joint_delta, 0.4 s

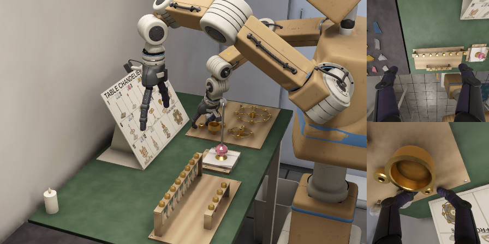R joints 83 13 -122 62 -58 -19 93, 532 -293 16, 35 -29 -89, 63 77 0, 37, tips 0 -27 146, 0 27 146. L joints 133 16 -136 74 -73 47 -132, 461 278 334, 0 0 -100, 0 -100 0, 126, tips 0 75 146, 0 -74 147. Torso joints 601. Base. Camera -74 1383 934, 34 -82 -45, -93 -38 0

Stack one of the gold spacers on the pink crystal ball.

R500500500500499500500467t500526491i500465486 B500500500
